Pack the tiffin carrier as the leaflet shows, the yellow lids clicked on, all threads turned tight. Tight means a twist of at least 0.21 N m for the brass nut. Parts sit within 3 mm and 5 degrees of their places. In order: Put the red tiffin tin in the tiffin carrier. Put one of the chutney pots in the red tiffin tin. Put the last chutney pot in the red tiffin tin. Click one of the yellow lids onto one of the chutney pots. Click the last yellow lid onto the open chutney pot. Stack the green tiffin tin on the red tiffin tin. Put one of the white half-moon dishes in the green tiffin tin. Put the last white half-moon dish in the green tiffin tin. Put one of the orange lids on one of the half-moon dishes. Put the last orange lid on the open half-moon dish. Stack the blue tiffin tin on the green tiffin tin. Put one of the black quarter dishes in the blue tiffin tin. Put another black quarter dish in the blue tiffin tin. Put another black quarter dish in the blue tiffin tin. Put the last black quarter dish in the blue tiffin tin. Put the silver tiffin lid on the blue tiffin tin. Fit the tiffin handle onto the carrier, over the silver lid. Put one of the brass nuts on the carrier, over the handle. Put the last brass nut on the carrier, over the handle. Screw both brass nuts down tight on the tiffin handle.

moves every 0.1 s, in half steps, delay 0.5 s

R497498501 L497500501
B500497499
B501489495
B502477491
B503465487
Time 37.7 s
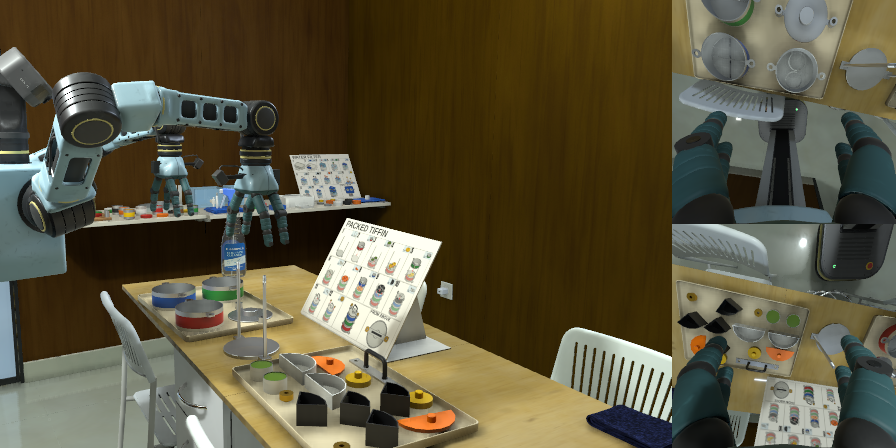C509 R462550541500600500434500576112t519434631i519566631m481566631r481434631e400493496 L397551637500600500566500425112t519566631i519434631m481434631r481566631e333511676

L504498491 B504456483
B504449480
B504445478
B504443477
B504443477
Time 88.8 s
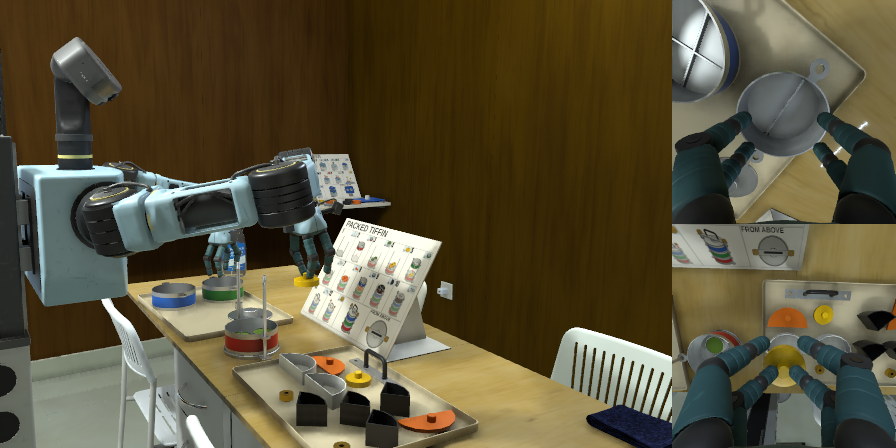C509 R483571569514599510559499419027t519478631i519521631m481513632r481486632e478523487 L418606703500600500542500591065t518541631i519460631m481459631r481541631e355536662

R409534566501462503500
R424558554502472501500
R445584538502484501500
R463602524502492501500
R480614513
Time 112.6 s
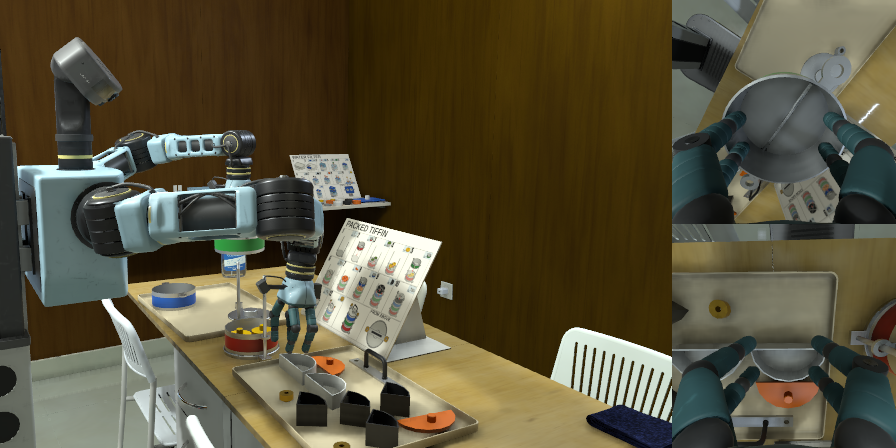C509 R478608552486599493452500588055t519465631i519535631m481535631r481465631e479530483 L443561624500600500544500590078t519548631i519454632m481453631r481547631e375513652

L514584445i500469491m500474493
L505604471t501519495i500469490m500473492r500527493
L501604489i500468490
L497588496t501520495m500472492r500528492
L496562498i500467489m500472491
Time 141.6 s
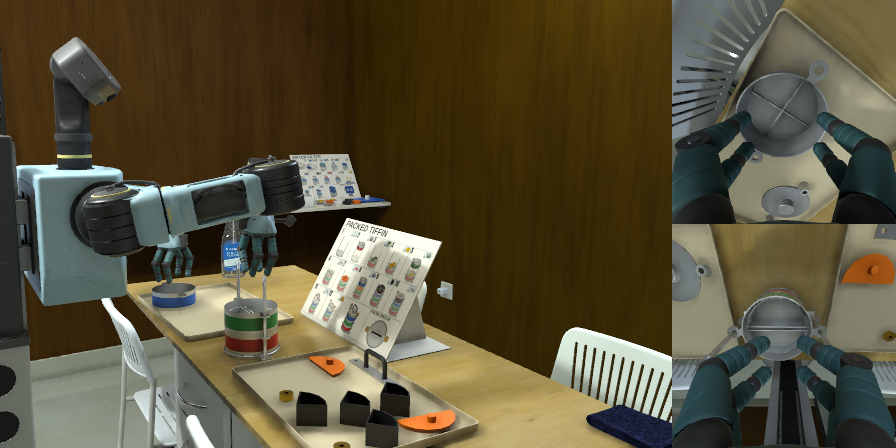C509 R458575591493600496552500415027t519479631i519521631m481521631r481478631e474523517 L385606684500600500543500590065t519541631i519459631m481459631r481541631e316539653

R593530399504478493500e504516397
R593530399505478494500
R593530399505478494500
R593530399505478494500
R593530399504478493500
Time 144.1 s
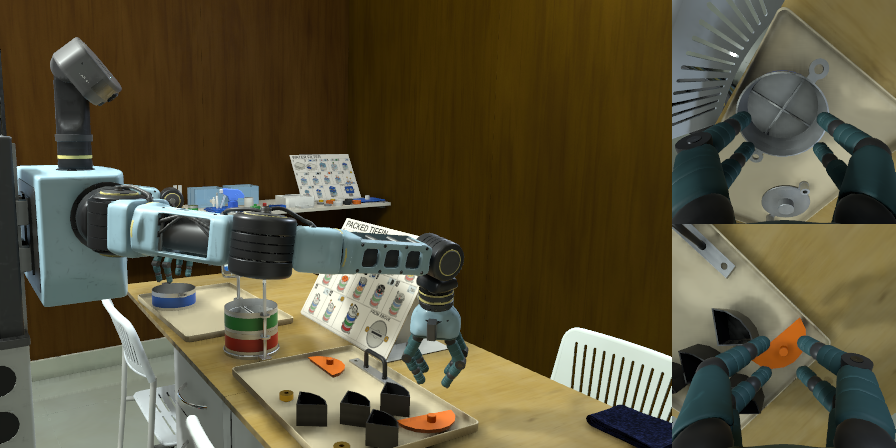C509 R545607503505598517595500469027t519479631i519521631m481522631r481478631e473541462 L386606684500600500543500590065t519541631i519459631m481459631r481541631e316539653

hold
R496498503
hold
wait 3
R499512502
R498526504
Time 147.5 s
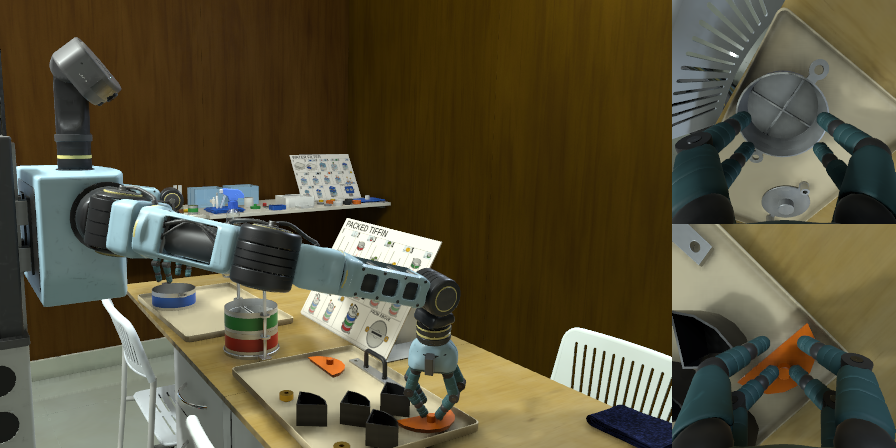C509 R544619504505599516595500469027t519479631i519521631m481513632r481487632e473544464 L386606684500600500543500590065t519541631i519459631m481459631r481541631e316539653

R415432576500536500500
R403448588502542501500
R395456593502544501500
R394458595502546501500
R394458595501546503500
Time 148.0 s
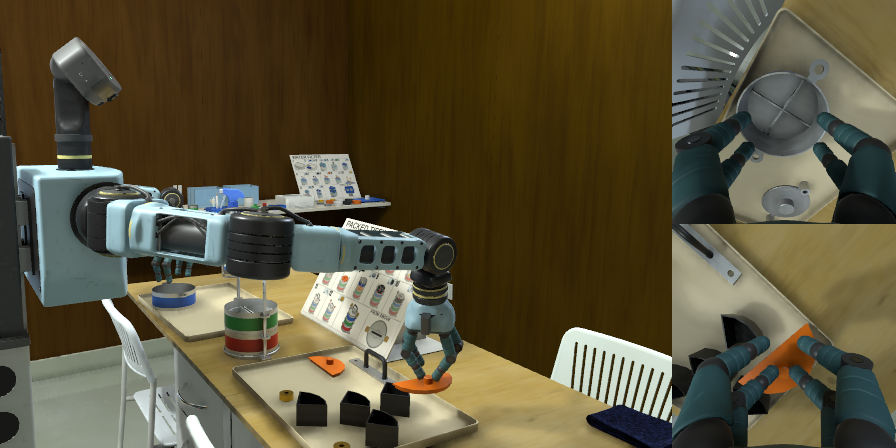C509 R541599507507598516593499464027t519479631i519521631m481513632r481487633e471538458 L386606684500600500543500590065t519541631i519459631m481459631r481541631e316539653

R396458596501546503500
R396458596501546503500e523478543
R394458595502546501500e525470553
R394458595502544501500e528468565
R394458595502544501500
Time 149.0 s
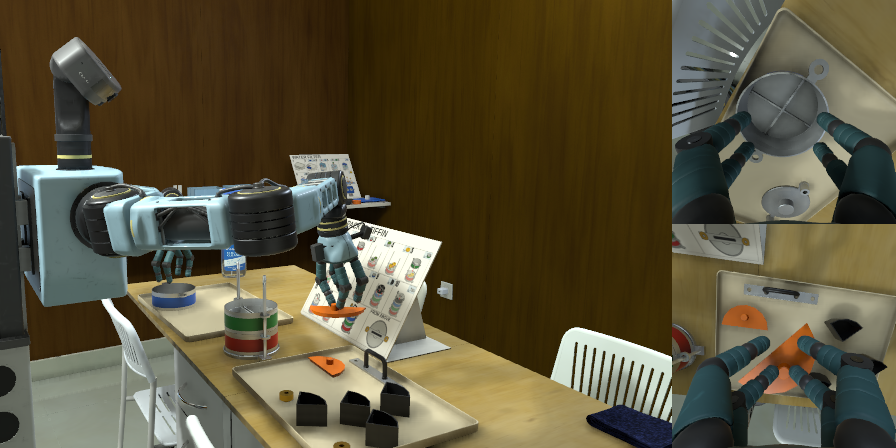C509 R498579547516598508552499414027t519479631i519521631m481513632r481487633e475529467 L386606684500600500543500590065t519541631i519459631m481459631r481541631e316539653

R396458591500544500500e491456625
R396458591502544501500
R398460592502546501500
R402468589502546501500
R412496577502540501500
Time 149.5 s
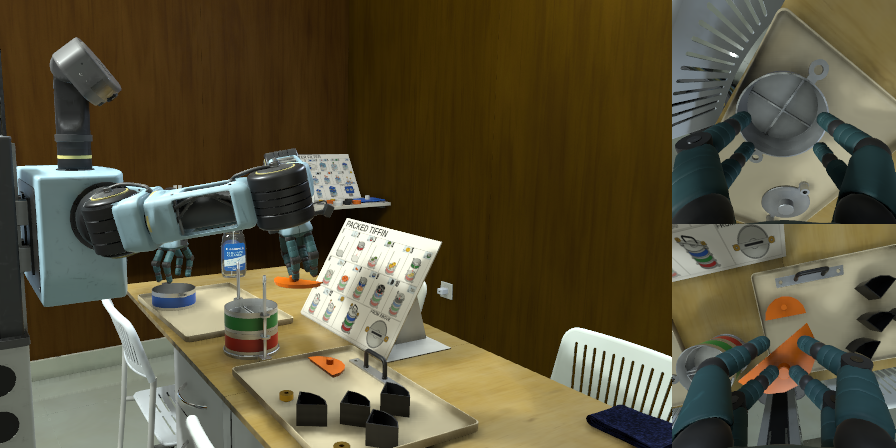C509 R477570567518598503522499402027t519479631i519521631m481513632r481487633e478522489 L386606684500600500543500590065t519541631i519459631m481459631r481541631e316539653

R429532561502530501500
R454570538502518501500
R478598518
R491616504
R498618499
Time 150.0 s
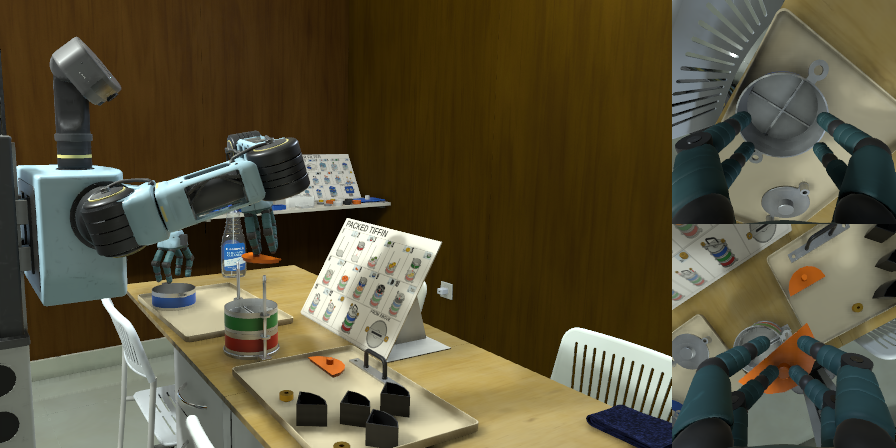C509 R456563586518598497490499401027t519479631i519521631m481513632r481487633e472515515 L385606684500600500543500590065t519541631i519459631m481459631r481541631e316539653

R499602497
R499580497
R497548496
R498524495
hold
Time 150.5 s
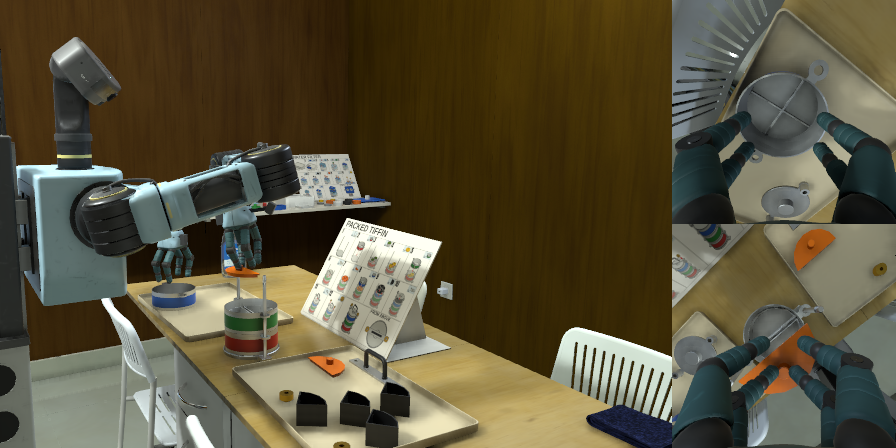C509 R451580591517598496482499402027t519478631i519521631m481513632r481486633e471522523 L386606684500600500543500590065t519541631i519459631m481459631r481541631e316539653

hold
hold
hold
hold
hold
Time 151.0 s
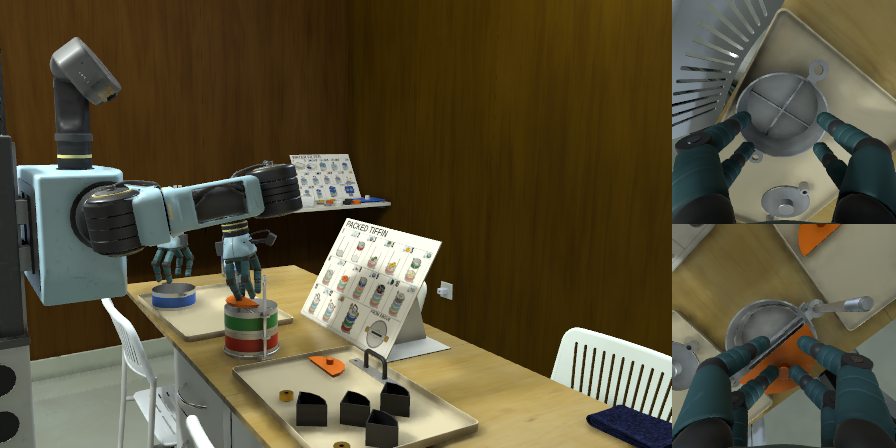C509 R451593591517598496482499402027t519479631i519521631m481513632r481486633e472527524 L386606684500600500543500590065t519541631i519459631m481459631r481541631e316539653

R502498496
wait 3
R500498496503502499500
R500498496507502499500
R500504496
R500512496
R500518496
R499520497
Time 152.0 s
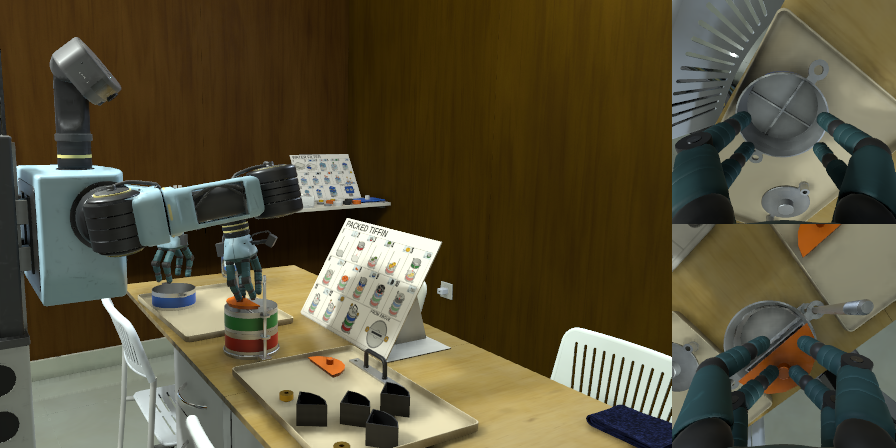C509 R451593591517598496482500402027t519479631i519521631m481513632r481486633e472527523 L386606684500600500543500590065t519541631i519459631m481459631r481541631e316539653

R498518499
R498516499
R499514497501500498500
R499512497
R499512497
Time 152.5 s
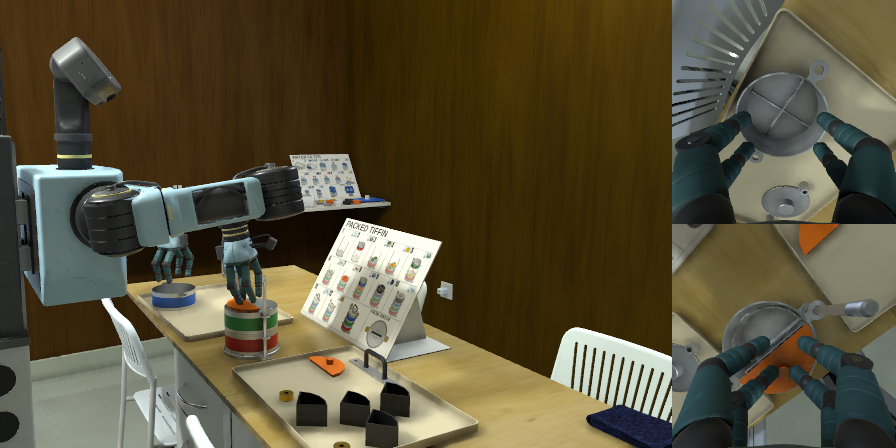C509 R451595590517598499481502402027t519478631i519521631m481513632r481486633e473528522 L386606684500600500543500590065t519541631i519459631m481459631r481541631e316539653

R499512497
hold
R499504497
hold
R499500497
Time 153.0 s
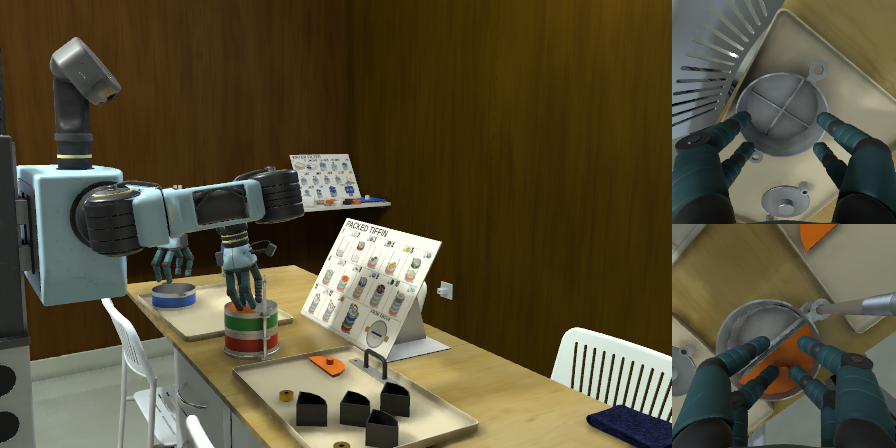C509 R451599591518598499481503402027t519479631i519521631m481513632r481486633e473530523 L386606684500600500543500590065t519541631i519459631m481459631r481541631e316539653

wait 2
Rt500499500i500501500m500510500r500490500
Rm500508498r500491499
hold
Rm500507499r500494499
Rm500504500r500498499
Rm500502500
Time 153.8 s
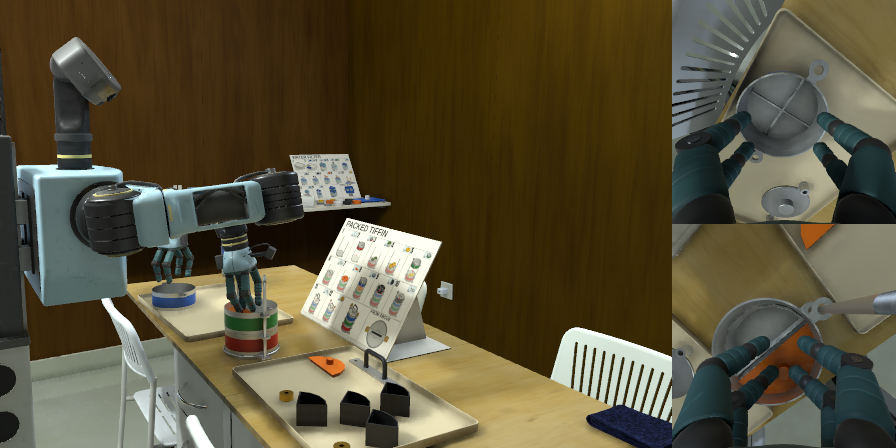C509 R451600591518598499481503402027t519478631i519521631m481513632r481486633e473530523 L386606684500600500543500590065t519541631i519459631m481459631r481541631e316539653

hold
hold
hold
R499478497t500502499i500496499m500496499r500505499
R499454497t500510497i500485495m500486496r500516495
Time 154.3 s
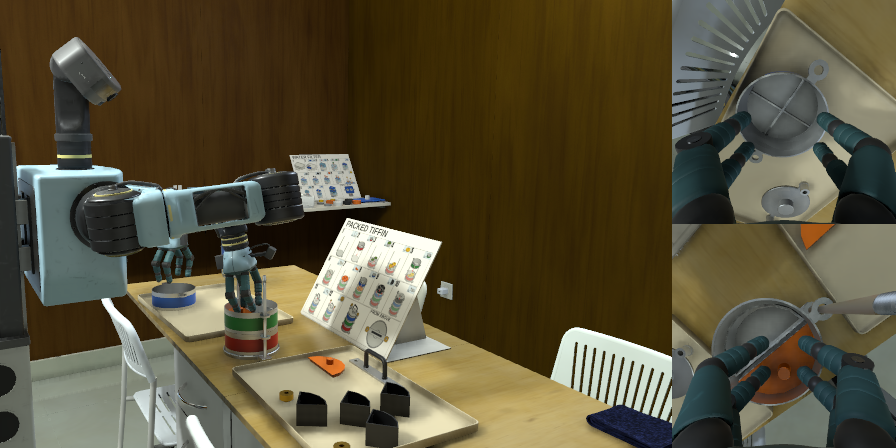C509 R451600591518598499481503402029t519478631i519522631m481523631r481477631e473530523 L386606684500600500543500590065t519541631i519459631m481459631r481541631e316539653

R499420497t500504499i500493498m500494498r500507498e497460492
R500396496t500498501i500504501m500503501r500496501e494446490
R506378492m500507503
R513374487500504500500
R530390477498518499500i500503501
R544416470498538499500
R551448465497564496500
R555474465496586494500
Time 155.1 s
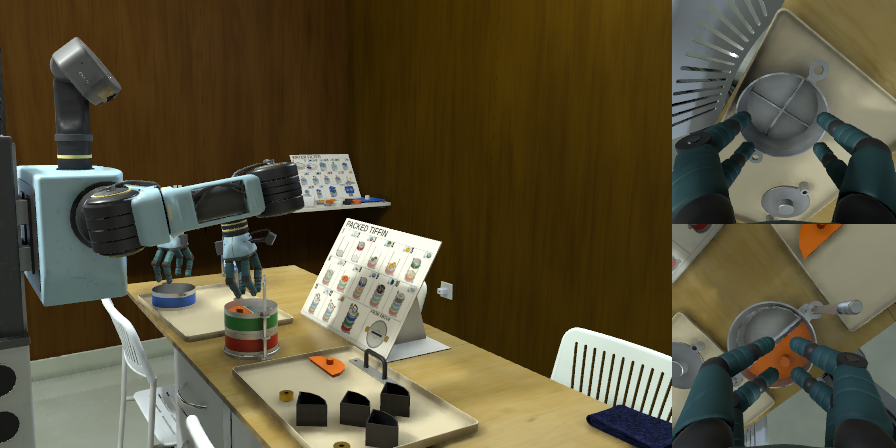C509 R451584590518598500481503402022t519480630i519518630m481519630r481481630e472522521 L386606684500600500543500590065t519541631i519459631m481459631r481541631e316539653

R558494464495600493500
R562510462492604494500
R569522456491606496500
R573532452491606496500
R577538449492606498500
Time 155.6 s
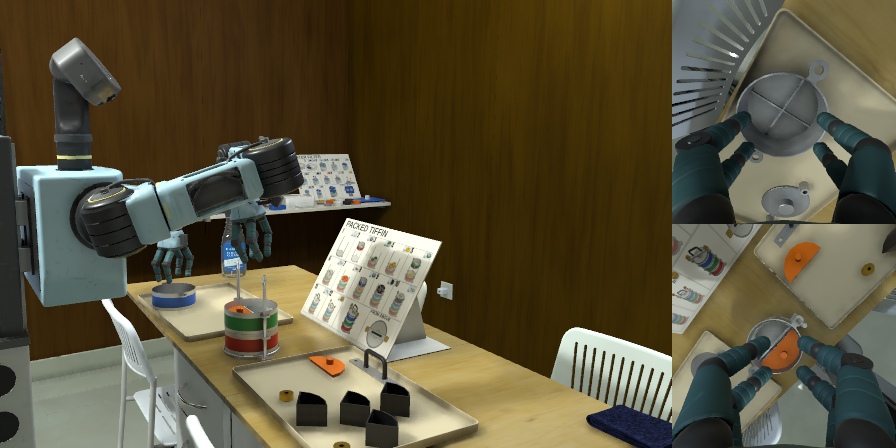C509 R458568586518598494458502409026t519479631i519521631m481521631r481479631e472515516 L386606684500600500543500590065t519541631i519459631m481459631r481541631e316539653

R579542450492606498500
R576546451491606500500
R572548453491606500500
R564552456492606503500
R560558461492602503500
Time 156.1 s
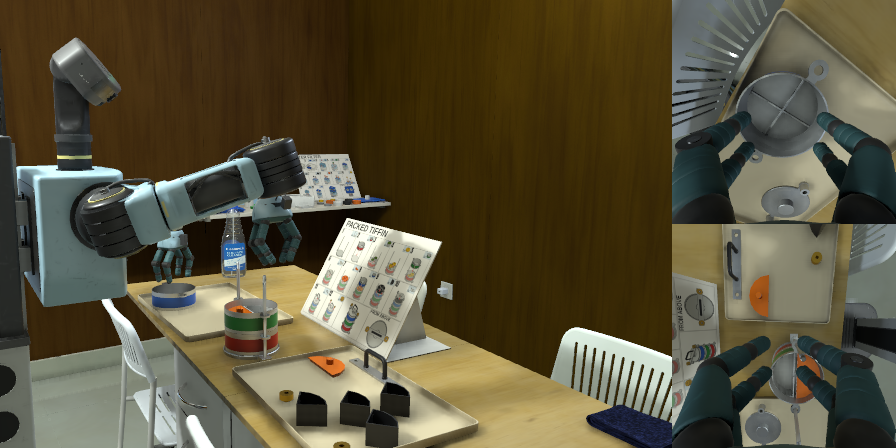C509 R472571577510597477408501462026t519479631i519521631m481521631r481479631e474517513 L386606684500600500543500590065t519541631i519459631m481459631r481541631e316539653

R552568463494584504500
R547580468496560503500
R538592474497536501500
R529598479e502538501
R516590486e500532509
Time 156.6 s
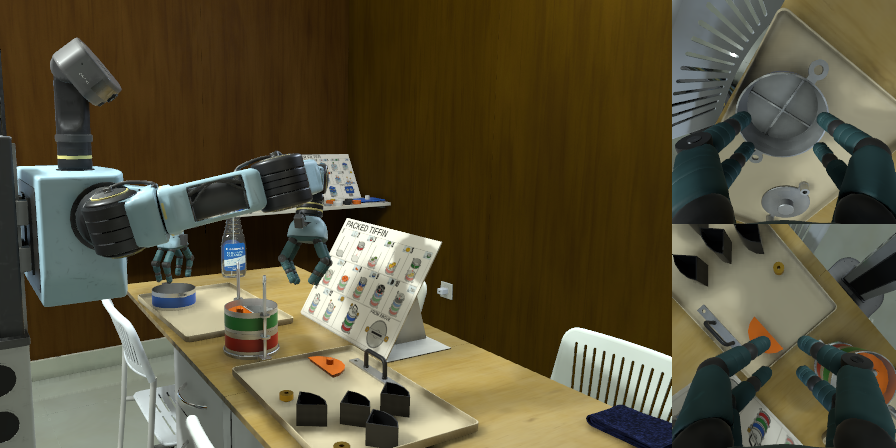C509 R487581568488595471407500537026t519479631i519521631m481521631r481479631e477525509 L386606684500600500543500590065t519541631i519459631m481459631r481541631e316539653

R509572491501500498500e499528506
R503544495
R500522496
hold
hold
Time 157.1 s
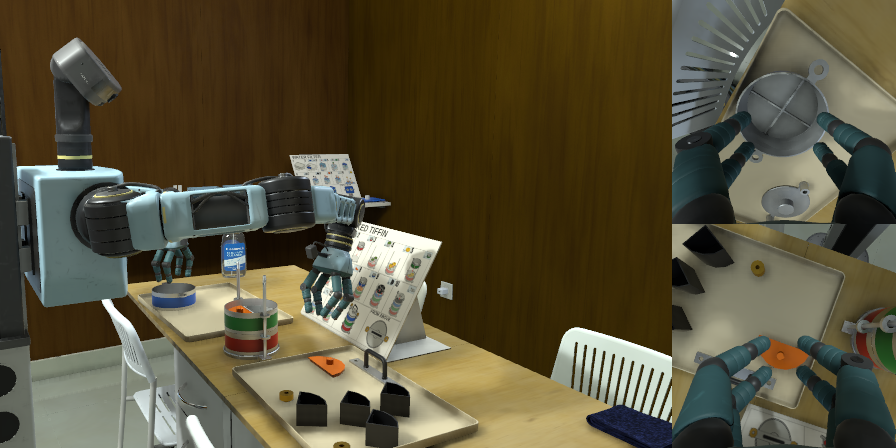C509 R496601563476594474426500567026t519479631i519521631m481521631r481479631e478533508 L386606684500600500543500590065t519541631i519459631m481459631r481541631e316539653

hold
R498512499
R498528499
R498548499
R499560497
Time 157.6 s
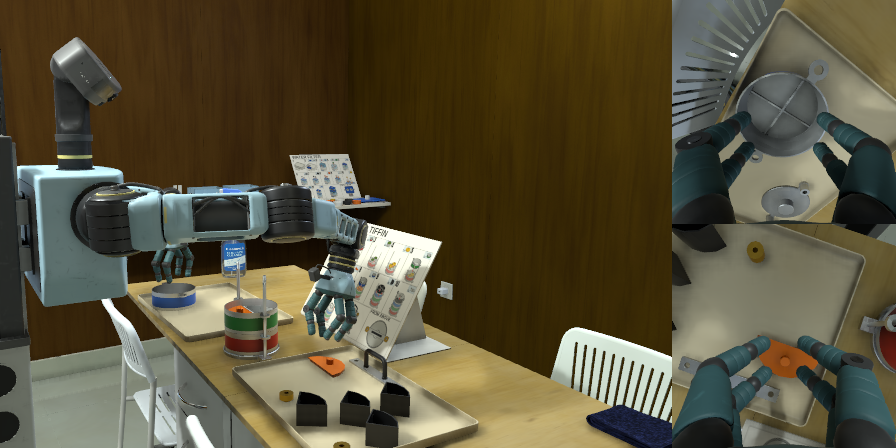C509 R496607562477594474426500567026t519479631i519521631m481521631r481479631e478536508 L386606684500600500543500590065t519541631i519459631m481459631r481541631e316539653

R499560497
R499548497
R499530497
hold
hold
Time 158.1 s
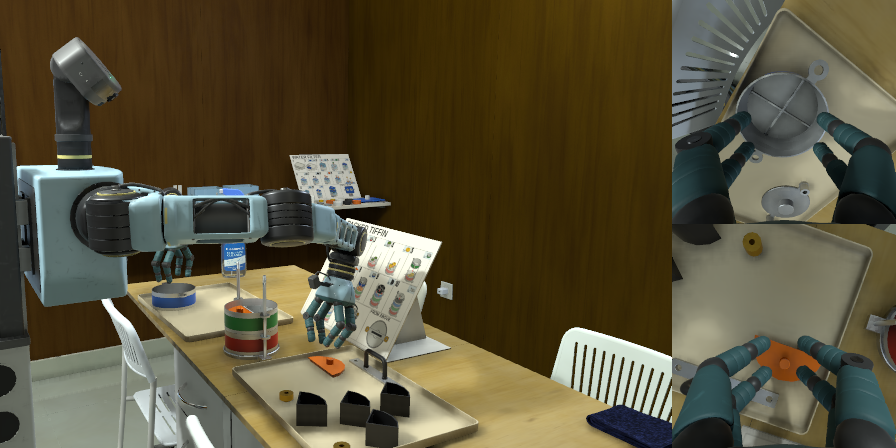C509 R496615562477594474426500567026t519479631i519521631m481521631r481479631e478539510 L386606684500600500543500590065t519541631i519459631m481459631r481541631e316539653

hold
hold
Rm500489499r500510500
hold
Rm500489498r500511499
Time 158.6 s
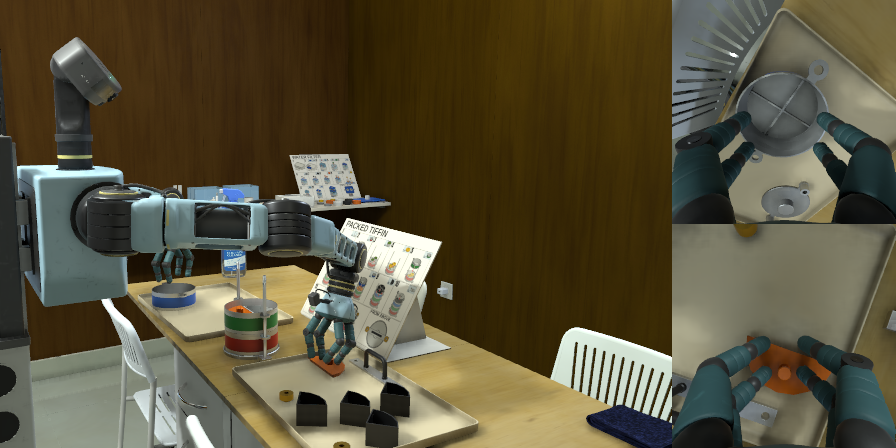C509 R496620562477594474426500567026t519479631i519521631m481521631r481479631e478542511 L386606684500600500543500590065t519541631i519459631m481459631r481541631e316539653

Rm500488498r500512498
Rm500488497r500513496
Rr500512496
Rr500512496
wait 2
R499478497m500488496
R499452497
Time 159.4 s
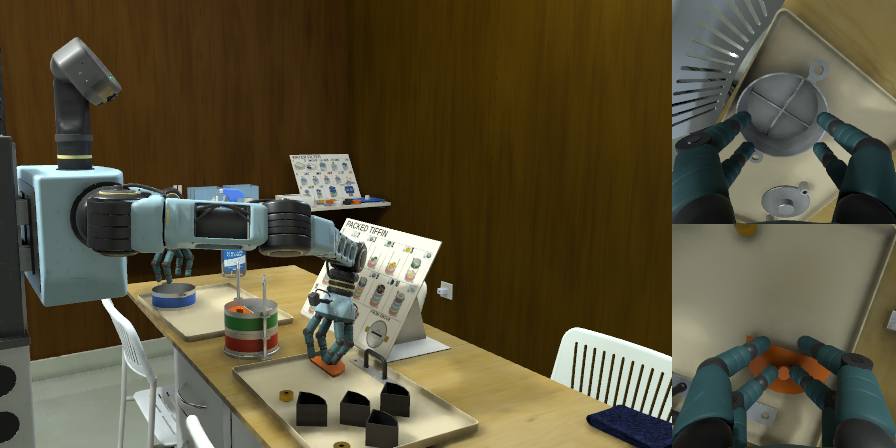C509 R496620562477594474426500567026t519479631i519521631m481513632r481486632e478542511 L386606684500600500543500590065t519541631i519459631m481459631r481541631e316539653

R498418499
R495396502
R481384511
R467384521
R446392540500498500500
R428400555
R416408565
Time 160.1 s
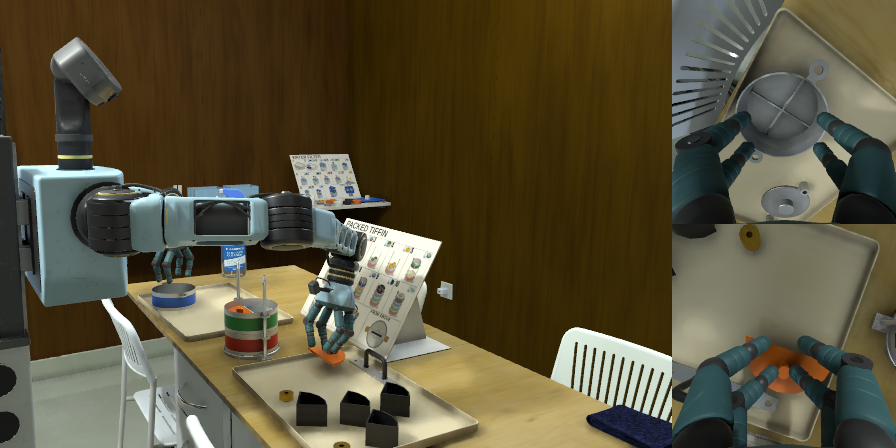C509 R496609563477594475426500567026t519479631i519521631m481513632r481486632e478537509 L386606684500600500543500590065t519541631i519459631m481459631r481541631e316539653

R410410569
R409412571502498501500
R409414571
R409414571
R411420570499498502500
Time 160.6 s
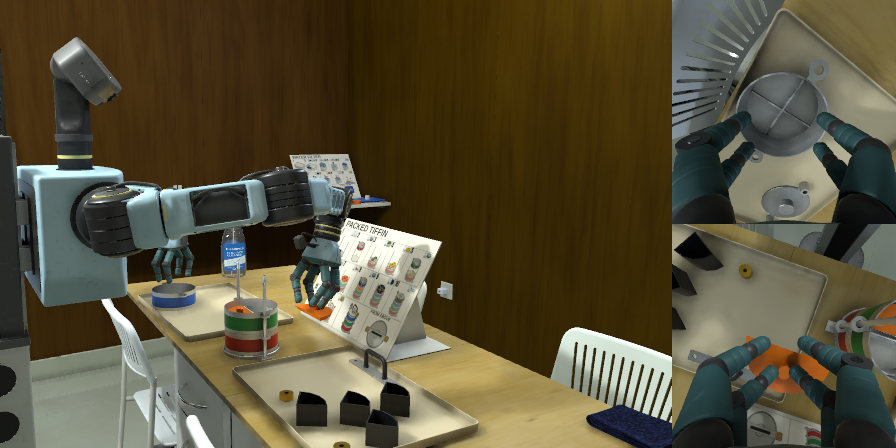C509 R485587571478594474425501566026t519479631i519521631m481513632r481486632e477527512 L386606684500600500543500590065t519541631i519459631m481459631r481541631e316539653

R412446568
R420484561
R443538543
R470582521502500501500
R488610505
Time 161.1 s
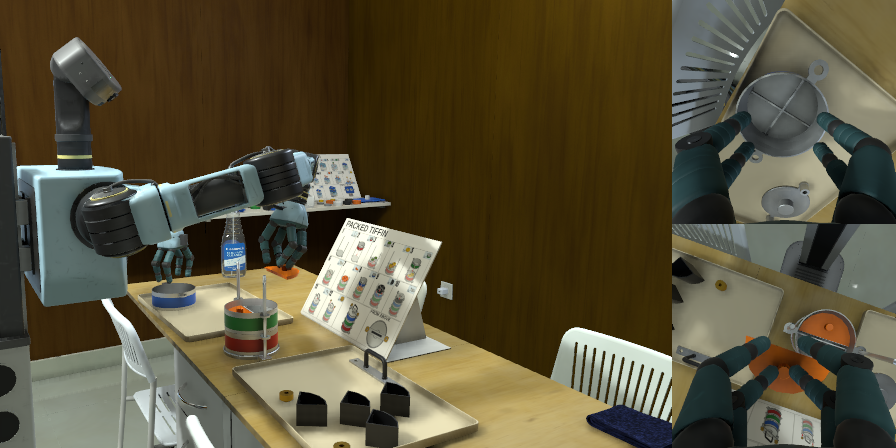C509 R465568588478594474424501565026t519479631i519521631m481513632r481486632e470519524 L386606684500600500543500590065t519541631i519459631m481459631r481541631e316539653

R496616498
R499602497
R499580497
R499550497
hold
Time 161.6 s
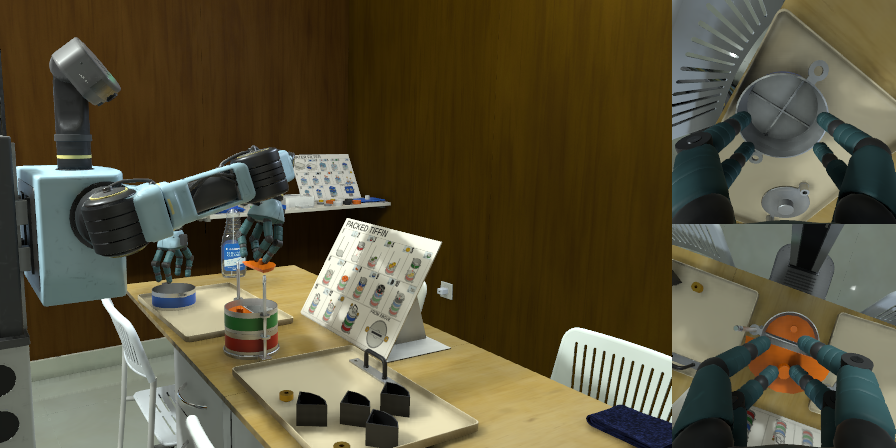C509 R456579596478594474424500565026t519479631i519521631m481513632r481486632e465523533 L386606684500600500543500590065t519541631i519459631m481459631r481541631e316539653

hold
hold
hold
R500502496501500503500
R501506494502502505500
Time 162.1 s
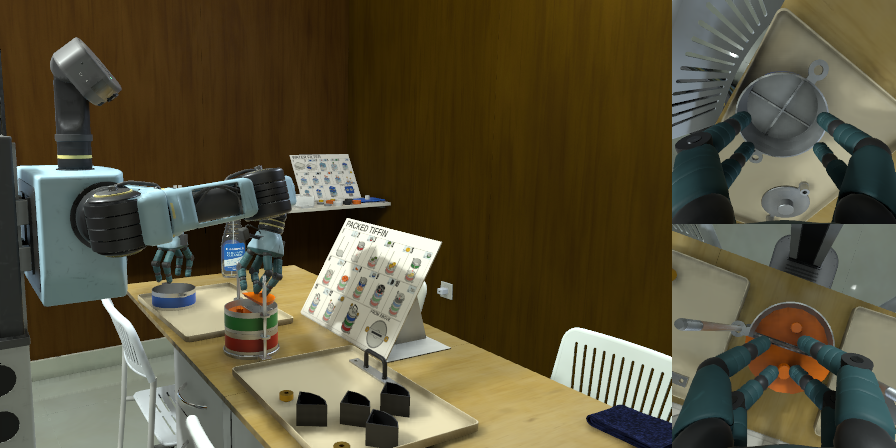C509 R455592596478594474424500565026t519479631i519521631m481513632r481486632e466530534 L386606684500600500543500590065t519541631i519459631m481459631r481541631e316539653

R501514494
R502518496
R501520498
R501518498
R499516497502502501500
R499514497
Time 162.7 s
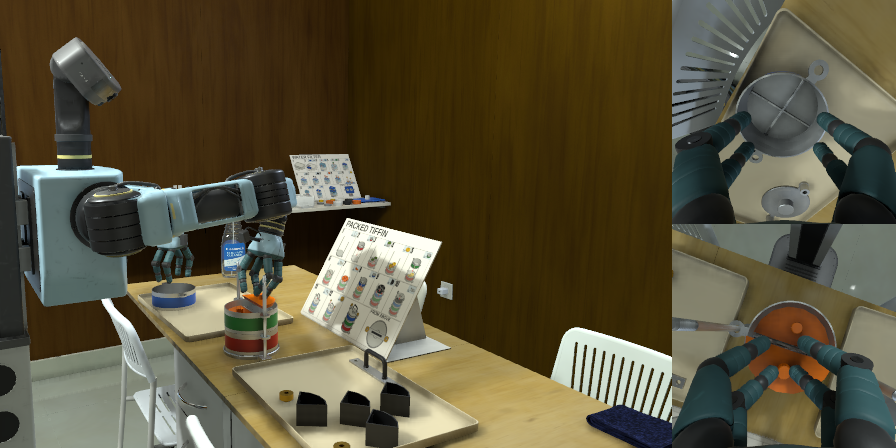C509 R456593595476594475424498565026t519479631i519521631m481513632r481486632e467531533 L386606684500600500543500590065t519541631i519459631m481459631r481541631e316539653

R499514497
R499514497
R499510497
hold
hold
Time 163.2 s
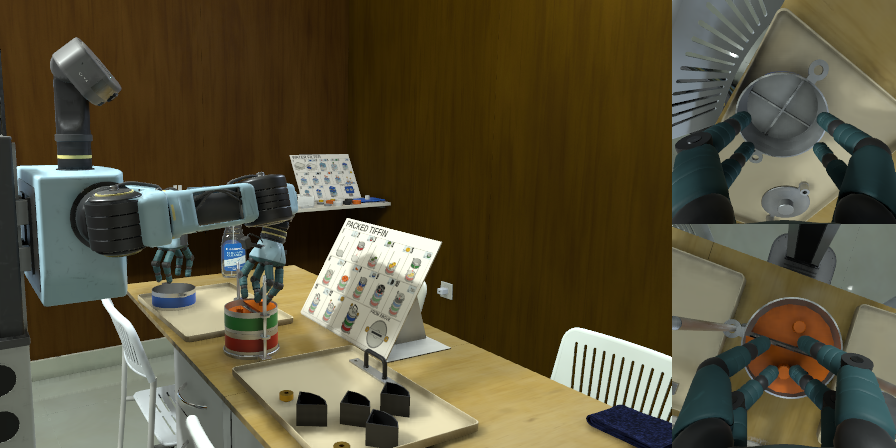C509 R456597595475594475425497566026t519479631i519521631m481513632r481486632e467533533 L386606684500600500543500590065t519541631i519459631m481459631r481541631e316539653

hold
hold
Rm500507500r500493500
Rm500509499r500490499
hold
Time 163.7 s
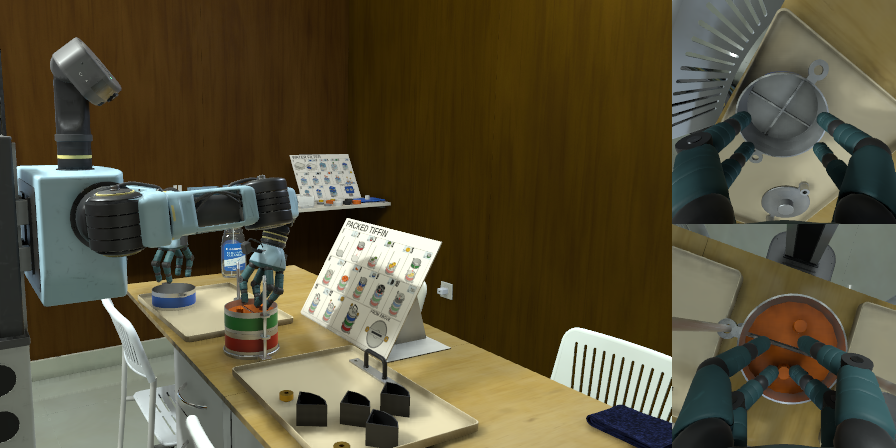C509 R456599595475594476425497566026t519479631i519521631m481513632r481486632e467534533 L386606684500600500543500590065t519541631i519459631m481459631r481541631e316539653

Rm500507499
Rm500502500r500499500
Rr500501500
Rm500499500r500502500
Rm500499500
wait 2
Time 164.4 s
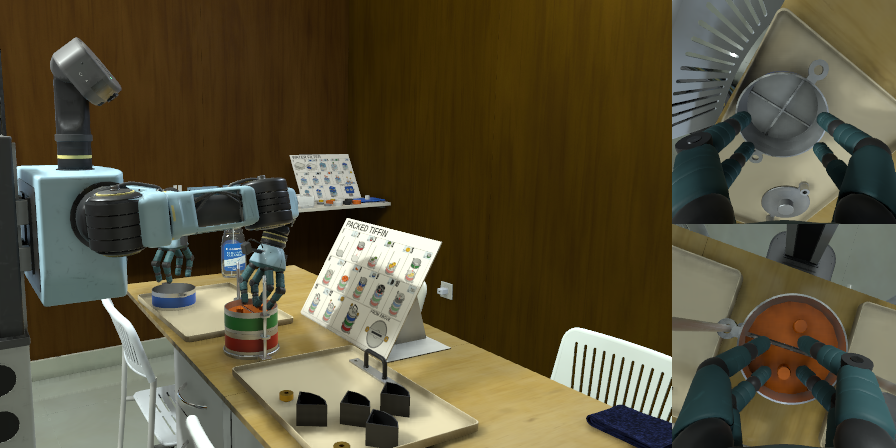C509 R456599595475594476425497566026t519479631i519521631m481522631r481478631e467534533 L386606684500600500543500590065t519541631i519459631m481459631r481541631e316539653

R499476497t500501500i500497500m500495499r500504499 L498520495
R499450497t500506498i500490497m500488496r500511496 L498542495
R499412497t500500501i500500501m500499500r500500499 L498558495
R500384496t500499501i500502501m500503501r500497501 L500558496
R503368490 L500540496
R509368478
R525406445504504496500e521444445 L499504497
R544452412507510490500m500501500
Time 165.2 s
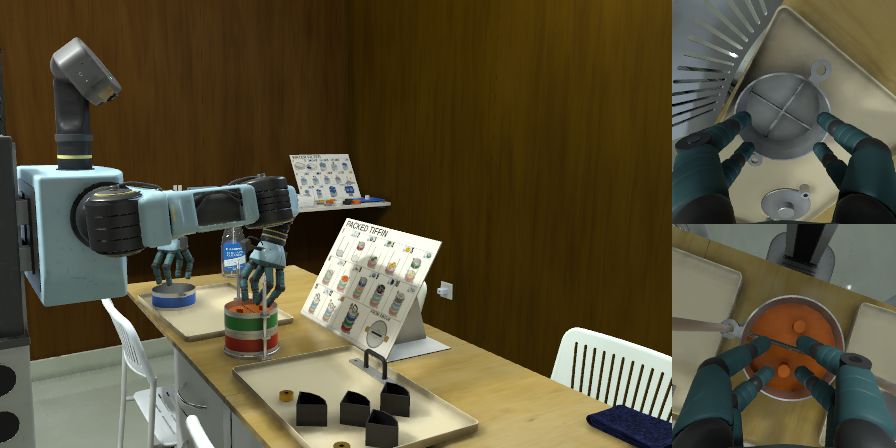C509 R456595596475594476425497566019t519482630i519516630m481515630r481484630e467531532 L385610684500600500543500590065t519541631i519459631m481459631r481541631e317539654

R557500385511514487500
R564528376512514486500
R563544373512514486500
R563550375512514486500
R563552375511514487500
